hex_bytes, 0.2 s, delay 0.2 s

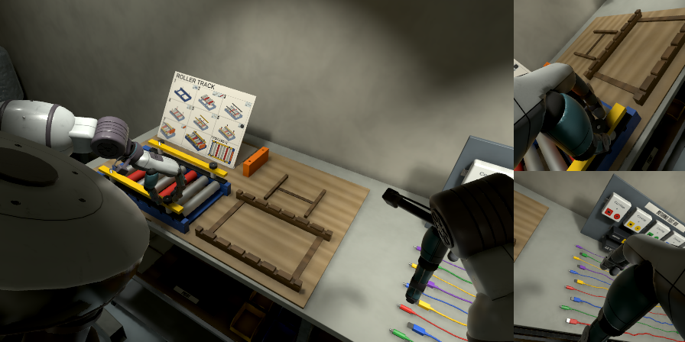R 341 475 375, 0 100 0, 72 0 70, 119, tips 21 -14 152, 30 130 154, 6 130 155. L -234 669 760, 0 100 -1, -87 -1 -49, 26, tips 21 -36 152, 30 -82 154, 6 -82 154. Base. Camera 795, 3 59 81, 100 -6 0

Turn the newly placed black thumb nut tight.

8008008008008008000008008008008008008008008008008008008007FE8047F7F7180B77B7CD80185B7E280082F7F3800800800
